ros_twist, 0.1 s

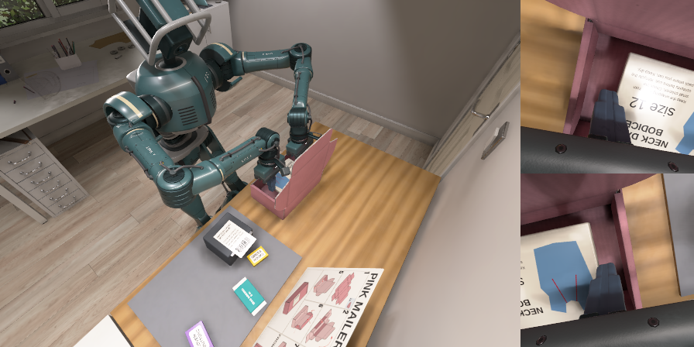R 456 -36 916, 14 -6 -99, -14 -99 4, 0. L 487 134 909, 17 2 -99, -11 -99 -4, 0. Base. Camera 729 -502 1621, -37 53 -76, 83 56 -1

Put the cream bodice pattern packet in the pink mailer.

right_twist: {linear: {x: 0.019, y: 0.000, z: -0.175}, angular: {x: -0.01, y: -0.02, z: 0.12}}
right_gripper: {position: 0.000}
left_twist: {linear: {x: -0.002, y: -0.009, z: -0.178}, angular: {x: 0.00, y: -0.02, z: 0.12}}
left_gripper: {position: 0.000}
cmd_vel: {linear: {x: 0.000, y: 0.000}, angular: {z: 0.00}}
